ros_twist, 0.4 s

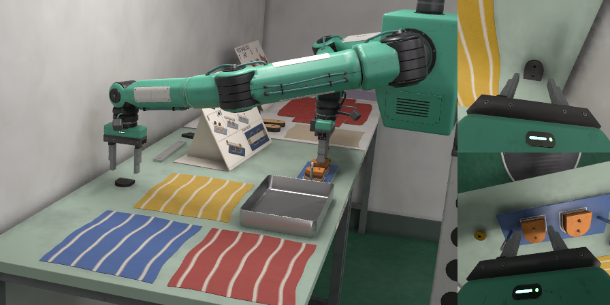R 325 -78 60, 0 1 -100, -11 99 1, 59. L 785 329 48, 0 -1 -100, 99 12 0, 61. Base. Camera -162 1934 614, 36 -90 -26, -92 -38 6

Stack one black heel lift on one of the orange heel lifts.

right_twist: {linear: {x: 0.025, y: -0.034, z: 0.113}, angular: {x: 0.01, y: 0.00, z: -0.30}}
right_gripper: {position: 0.059}
left_twist: {linear: {x: -0.004, y: 0.002, z: -0.046}, angular: {x: 0.01, y: -0.02, z: 0.02}}
left_gripper: {position: 0.061}
cmd_vel: {linear: {x: 0.000, y: 0.000}, angular: {z: 0.000}}
